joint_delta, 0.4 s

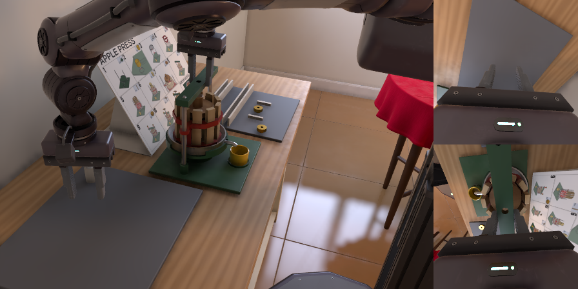R joints 98 16 -113 86 -69 9 65, 503 -49 229, 0 1 -100, 99 10 0, 32. L joints 95 49 -125 75 -61 11 53, 534 375 164, 0 0 -100, 91 42 0, 42. Torso joints 825. Base. Camera 99 827 663, 31 -78 -55, -92 -40 5

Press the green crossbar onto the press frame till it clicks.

R497497499497501499499489 L500501500501500499500500 B500500500
